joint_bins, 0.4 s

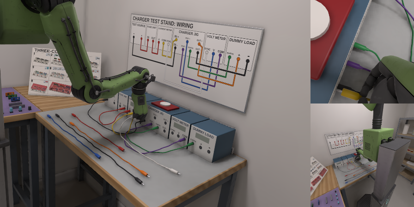R joints 19 -1 82 -97 112, 535 -133 65, 28 57 -77, -26 -73 -63, 0, tips 17 37 106, 19 53 108, 6 45 64, -10 43 57. Torso joints 871. Base. Camera -399 -944 536, 76 58 -31, 63 -77 11

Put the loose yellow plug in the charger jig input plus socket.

130 128 124 134 130 0 128 128 128 128 127 128 128 128 128 128 128 128 128 128 128 128
